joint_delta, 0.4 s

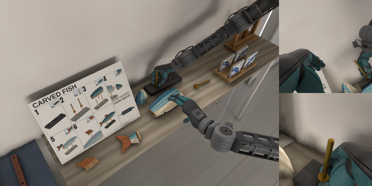R joints 9 34 -34 89 -5 -52 100, 557 -282 839, 31 29 -91, 68 -73 0, 17, tips 14 32 124, 24 63 125, 6 63 124, -10 40 63. L joints 4 13 -19 92 89 -42 -78, 521 11 981, 36 -61 -71, -34 62 -71, 96, tips 15 12 123, 21 -106 124, 4 -106 125, -13 -107 122. Torso joints 504. Base. Camera 761 550 1716, -9 -66 -75, -99 12 0

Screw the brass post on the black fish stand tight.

R580263556338283131863485t505519494i498487496m500492498r500500495 L499499500498501500497500 T501 B500500500
